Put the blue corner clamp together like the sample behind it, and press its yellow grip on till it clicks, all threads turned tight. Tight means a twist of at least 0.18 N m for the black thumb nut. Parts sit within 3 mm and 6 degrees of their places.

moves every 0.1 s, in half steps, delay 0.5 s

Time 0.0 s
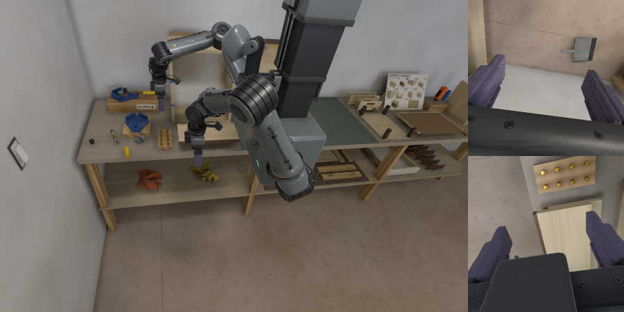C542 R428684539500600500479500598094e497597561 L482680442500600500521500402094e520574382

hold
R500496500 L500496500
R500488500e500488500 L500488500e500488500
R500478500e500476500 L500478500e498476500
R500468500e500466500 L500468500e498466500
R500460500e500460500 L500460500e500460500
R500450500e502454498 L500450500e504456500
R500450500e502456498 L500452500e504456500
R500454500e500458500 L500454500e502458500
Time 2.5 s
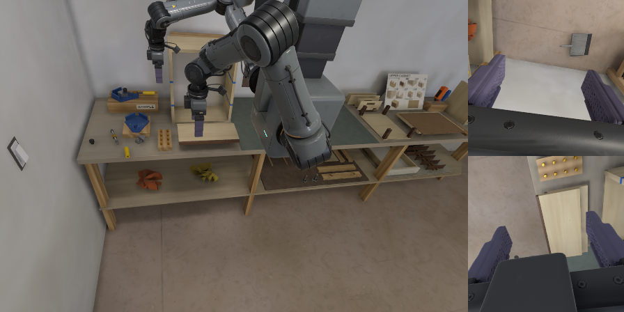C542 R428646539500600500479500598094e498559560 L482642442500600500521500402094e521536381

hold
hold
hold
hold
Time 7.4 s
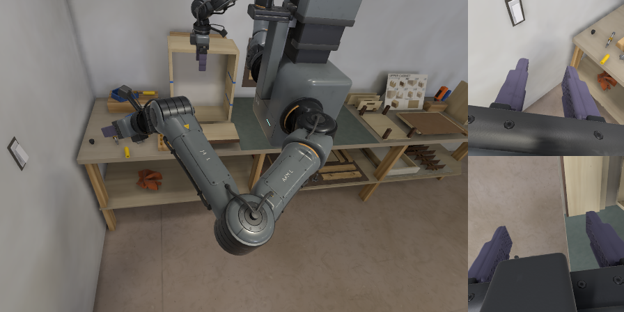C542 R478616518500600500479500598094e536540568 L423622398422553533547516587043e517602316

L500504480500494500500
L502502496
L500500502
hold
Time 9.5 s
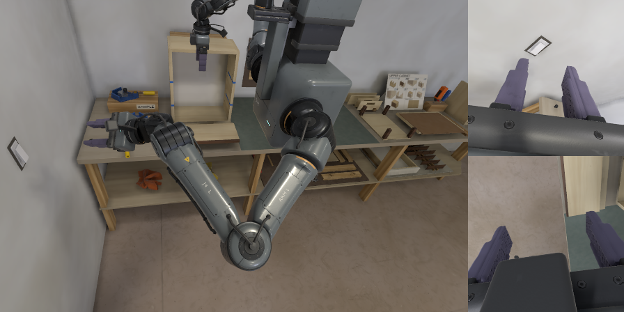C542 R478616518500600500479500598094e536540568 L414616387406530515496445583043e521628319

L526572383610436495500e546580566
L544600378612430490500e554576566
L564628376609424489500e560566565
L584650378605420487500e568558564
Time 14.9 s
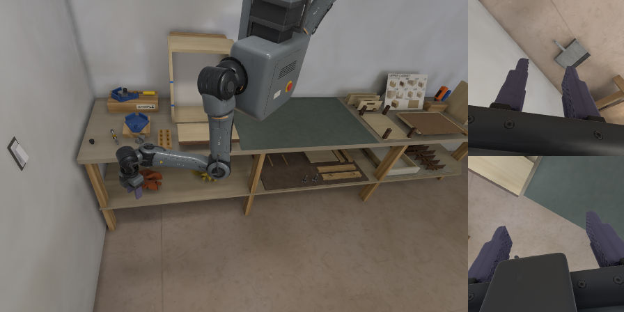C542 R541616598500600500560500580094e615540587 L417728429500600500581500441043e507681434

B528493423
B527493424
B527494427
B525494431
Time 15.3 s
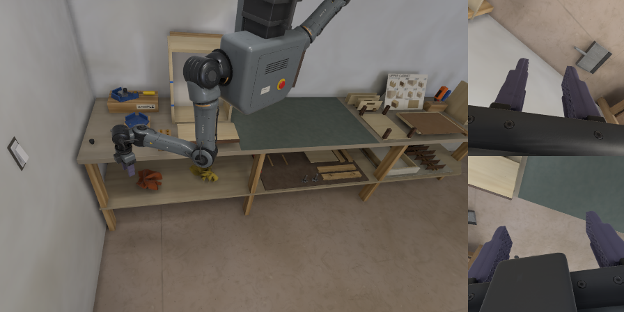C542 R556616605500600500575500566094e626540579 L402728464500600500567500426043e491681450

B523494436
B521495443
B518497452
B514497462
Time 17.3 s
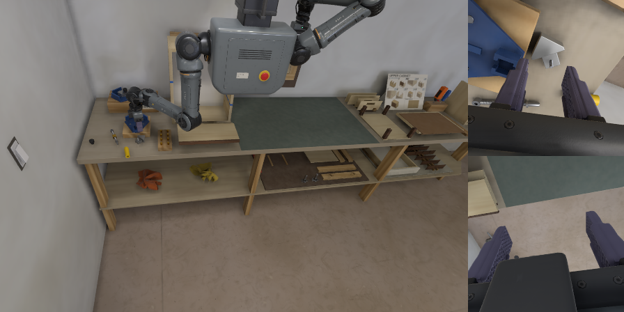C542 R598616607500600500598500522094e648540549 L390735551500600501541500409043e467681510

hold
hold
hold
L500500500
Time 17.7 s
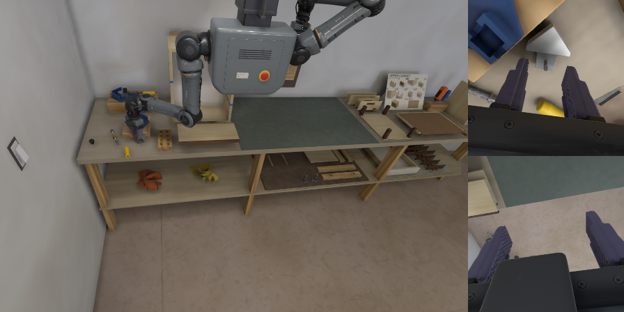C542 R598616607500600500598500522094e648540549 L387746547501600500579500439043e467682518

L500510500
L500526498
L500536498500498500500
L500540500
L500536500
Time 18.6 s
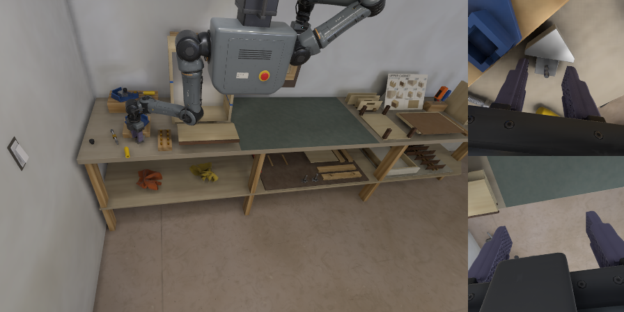C542 R598616607500600500598500522094e648540549 L387752547500600500580500440043e469682523

L500500500
hold
L500500500500500500460
L500500500500500500460
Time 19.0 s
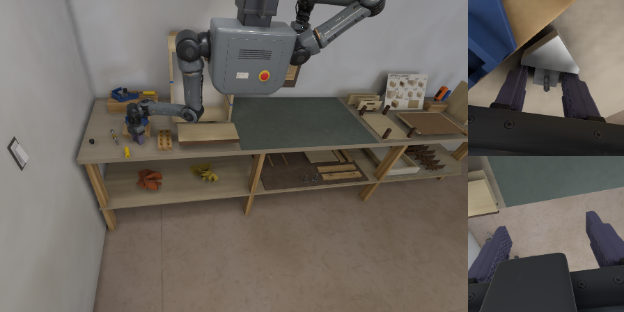C542 R598616607500600500598500522094e648540549 L387758547500600500580500440043e469681528

L500500500500500500460
L500500500500500500464
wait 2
L508492497
L521476490
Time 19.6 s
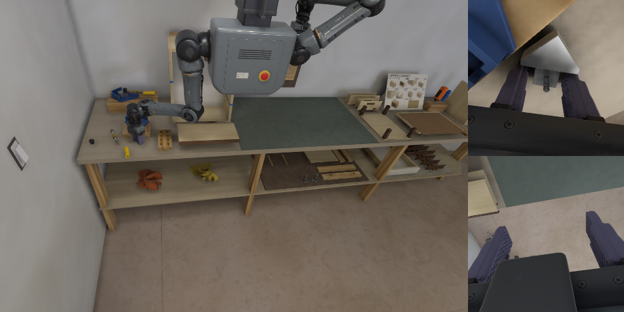C542 R598616607500600500598500522094e648540549 L387758546500600500580501440036e469681528

L533456491500494500500
L543432504500482500500
L529422540500466498500
L500422576502448498500
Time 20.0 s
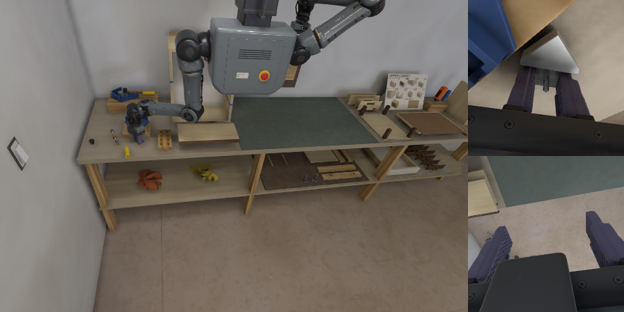C542 R598616607500600500598500522094e648540549 L387758546500600500580501440027e469681528

L470440599502438498500
L449468605500436498500
L440498593500440500500
L440522571500448502500
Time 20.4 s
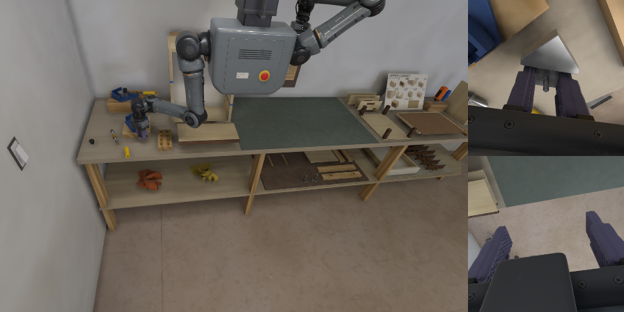C542 R598616607500600500598500522094e648540549 L395746547499600500586501448027e474681518

L454534548500460502500
L466532529500472500500
L479524516500482500500
L490510505
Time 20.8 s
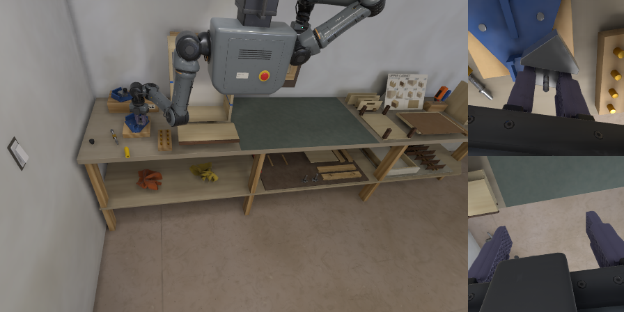C542 R598616607500600500598500522094e648540549 L387736568500600500600500491027e452681514

hold
hold
hold
L502504500
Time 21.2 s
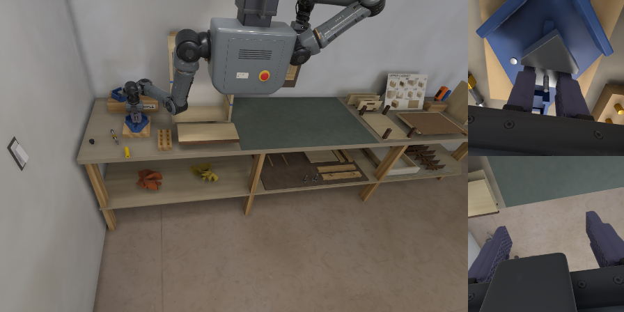C542 R598616607500600500598500522094e648540549 L378742577500600500598500519027e447678536

L502510498
L502510500
L500508500
L496504498
L496502498
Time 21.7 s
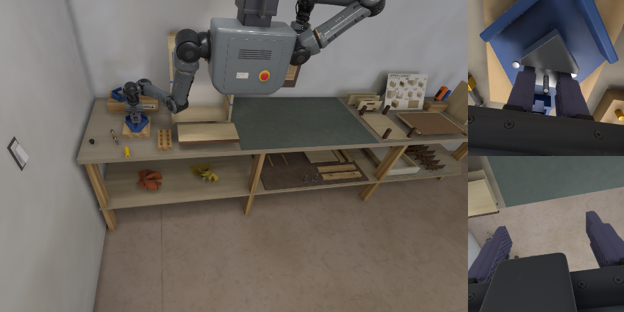C542 R598616607500600500598500522094e648540549 L378743578500600500598500521027e448677539

L498506498
L500506500
hold
hold
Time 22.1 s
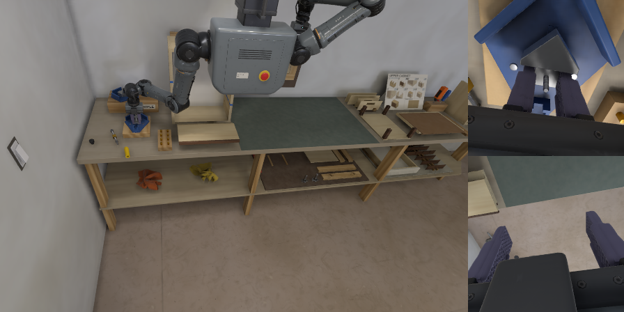C542 R598616607500600500598500522094e648540549 L378745577500600500598500520027e449677540

L502502502500500500515
hold
hold
hold
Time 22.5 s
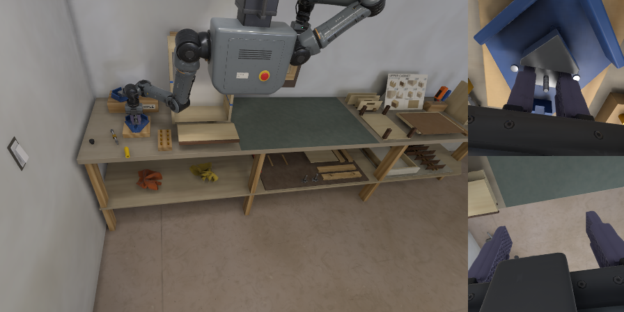C542 R598616607500600500598500522094e648540549 L377746577500600500598500521027e449677541

hold
hold
L498488498
L498468498
L492446497500496500500e466504449
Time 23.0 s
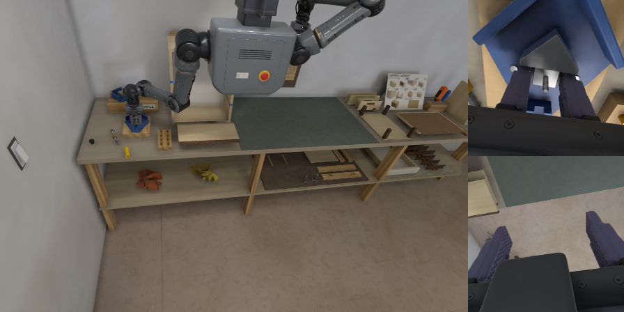C542 R598616607500600500598500522094e648540549 L378746577500600500598500521036e450677541

L483430491502488500500e450502430
L464438479500482500500e449496444
L437462463500480500500
L416494453500478500500
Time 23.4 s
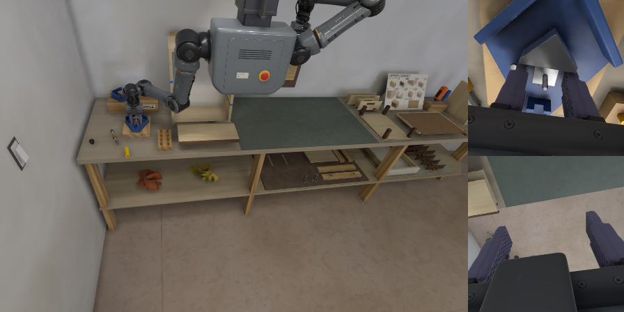C542 R598616607500600500598500522094e648540549 L378744577500600500598500521042e449677540

L410528452500476500500
L422550454500478500500
L434554461500480500500
L449550470500484500500
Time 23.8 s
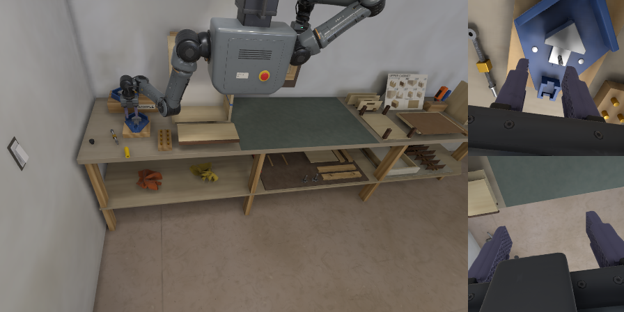C542 R598616607500600500598500522094e648540549 L371731574499600500595501530042e440677528

L464544479500488500500
L481532488498492502500
L492514497
hold
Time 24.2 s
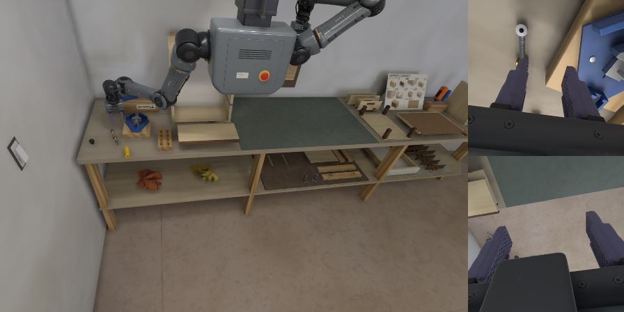C542 R598616607500600500598500522094e648540549 L353738564500600500589500546042e433673538

hold
hold
L502518498
L502536496500502500500
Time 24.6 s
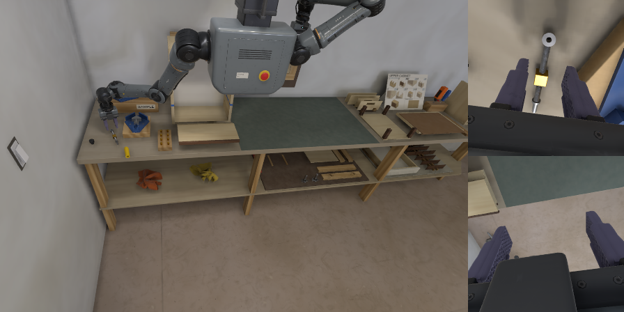C542 R598616607500600500598500522094e648540549 L347746560500600500585500553042e427668545

L502542496
L500538498
L498530500
L500522500
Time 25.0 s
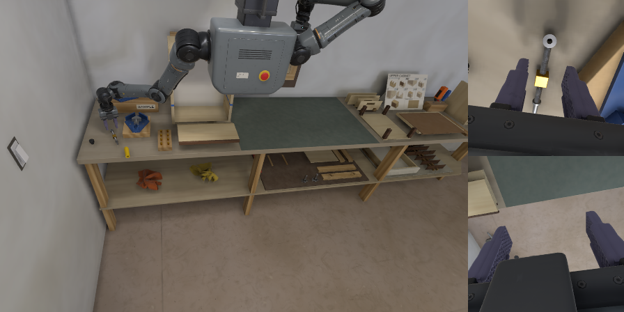C542 R598616607500600500598500522094e648540549 L346746560500600500585501553042e426668545

L500512500
hold
hold
hold
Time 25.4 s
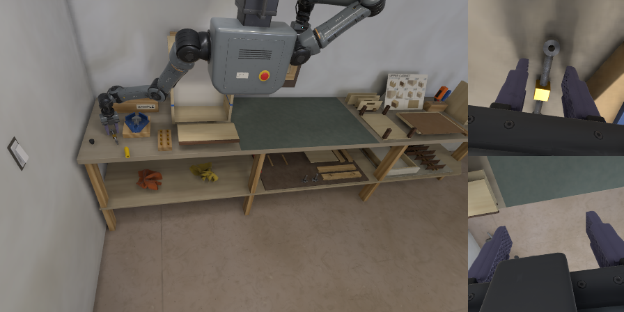C542 R598616607500600500598500522094e648540549 L346755559500600499585501552042e425666546

L500500500500500500460
L500500500500500500460
L500500500500500500460
hold
L500500500500500500466
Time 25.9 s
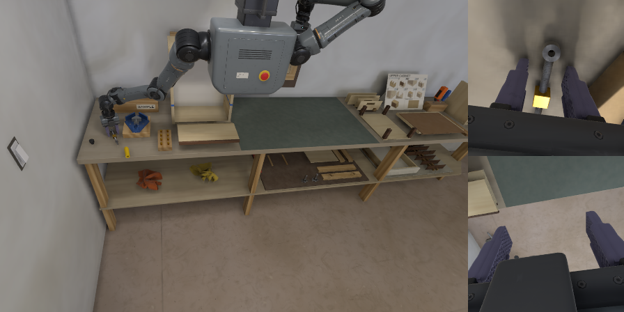C542 R598616607500600500598500522094e648540549 L346757559500600500585501552042e424665547

hold
hold
hold
L500496500
L502474500500502500500
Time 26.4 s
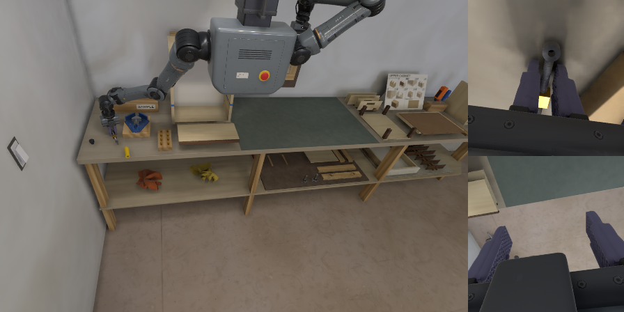C542 R598616607500600500598500522094e648540549 L346758559500600500585501552012e424665547

L510450501500504500500
L533434509500512500500e546534478
L558426521500522498500e556542455
L585436531500528498500
L597450536500528498500
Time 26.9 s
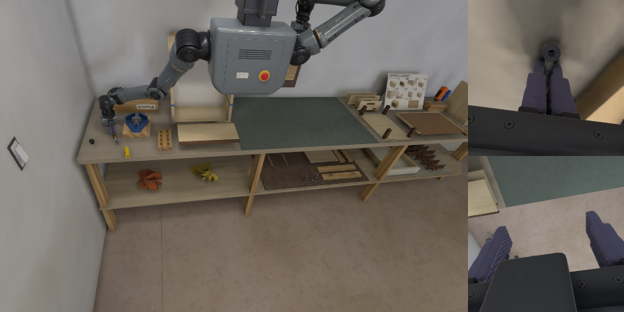C542 R598616607500600500598500522094e648540549 L346757559500600500585501552008e424666547

L597468534500526498500
L583482527500522498500
L562496521500516498500
L539506515500512498500
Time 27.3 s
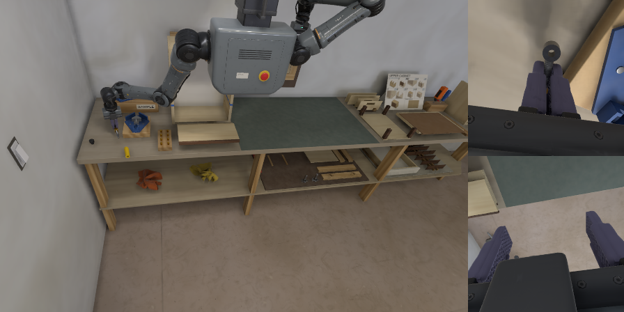C542 R598616607500600500598500522094e648540549 L351745560499600500589501546008e434673541

L519506506
hold
hold
L500500500
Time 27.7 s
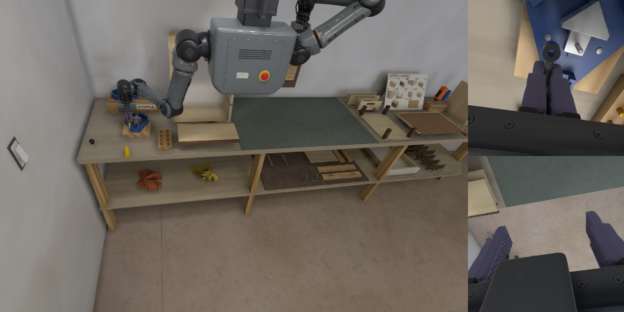C542 R598616607500600500598500522094e648539549 L373735568499600500597501526008e443679526

hold
L500504500
L502506498500498500500
L502510500
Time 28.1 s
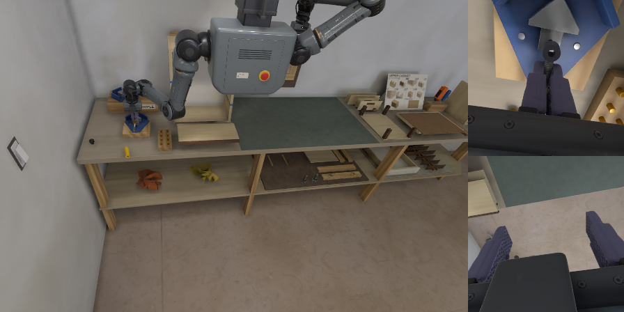C542 R598616607500600500598500522094e648540549 L379736570500600500598500521008e446679525

L500512500
L498512500
L500516498
L500518500
L500516502
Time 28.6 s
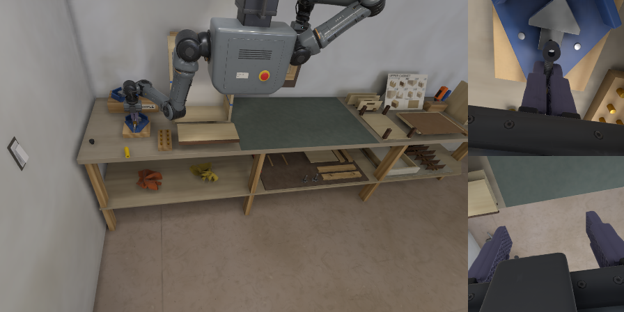C542 R598616607500600500598500522094e648540549 L379737570500600500598500521008e447680525

L500514500
L500510500
L500504500
hold
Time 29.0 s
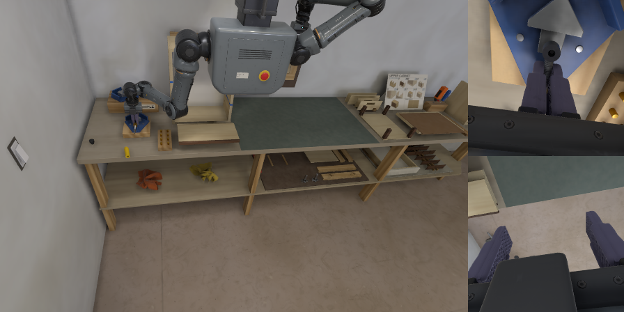C542 R598616607500600500598500522094e648540549 L379740570500600500598500521008e449680529

hold
hold
L500502500500500500534
hold
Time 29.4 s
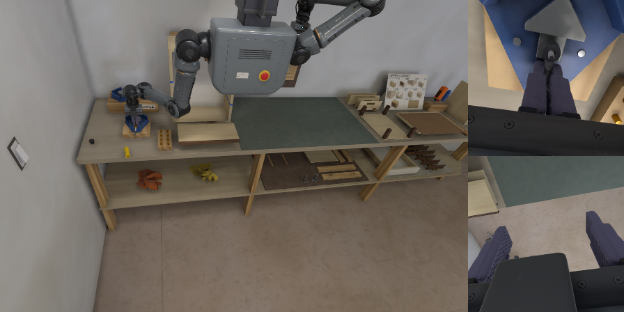C542 R598616607500600500598500522094e648540549 L379744570500600500598500521008e451680532

hold
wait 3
L500496500
L494478497
L485462491500504500500
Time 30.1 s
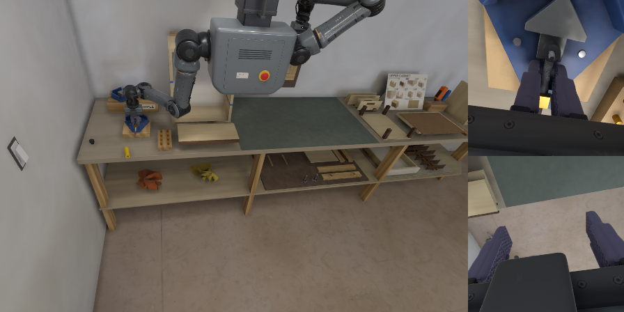C542 R598616607500600500598500522094e648540549 L379744570500600500598500522025e451679532

L464456477500528500500
L441462463500554500500
L419480449500572500500
L407498442500580500500
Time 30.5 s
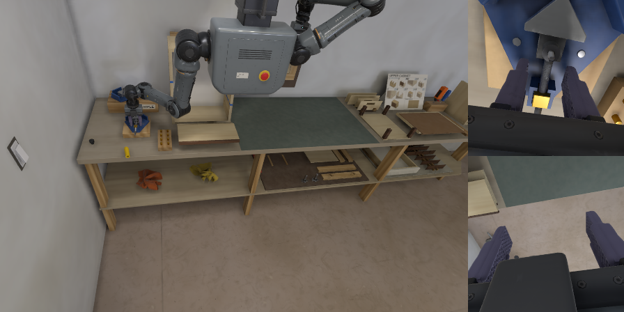C542 R598616607500600500598500522094e648540549 L379743570500600500598500521042e451680532

L402512438500584500500
L402520438500584500500
L402524438500584500500
L405526440500582502500
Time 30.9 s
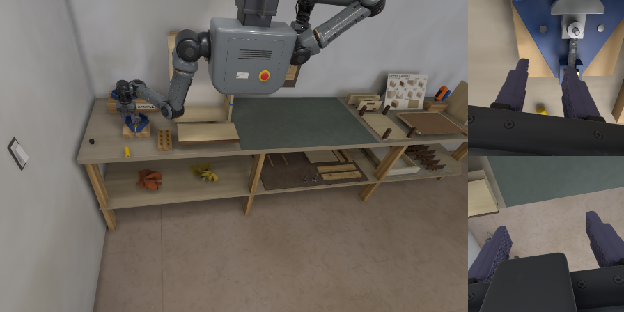C542 R598616607500600500598500522094e648540549 L369734564500600500600500493042e444679525

L411524445500576502500
L422522450500568502500
L436516461500554502500
L455512472500538502500
